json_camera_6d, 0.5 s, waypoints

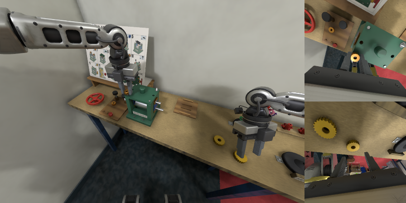R 355 187 373, 6 97 24, 99 -8 8, 55. L -114 -47 456, 0 72 70, 98 15 -16, 25. Base. Camera 1292, 0 -72 -70
{"right": {"position": [0.355, 0.187, 0.373], "rotation": [-0.101, -0.238, 0.966, 0.993, -0.082, 0.084], "gripper": 0.055}, "left": {"position": [-0.114, -0.047, 0.456], "rotation": [0.219, -0.680, 0.700, 0.976, 0.152, -0.157], "gripper": 0.025}, "base": [0.000, 0.000, 0.000]}

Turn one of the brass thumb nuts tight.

{"right": {"position": [0.355, 0.187, 0.373], "rotation": [-0.102, -0.238, 0.966, 0.993, -0.082, 0.084], "gripper": 0.055}, "left": {"position": [-0.115, -0.046, 0.456], "rotation": [0.990, -0.097, 0.098, 0.138, 0.690, -0.711], "gripper": 0.014}, "base": [0.000, 0.000, 0.000]}
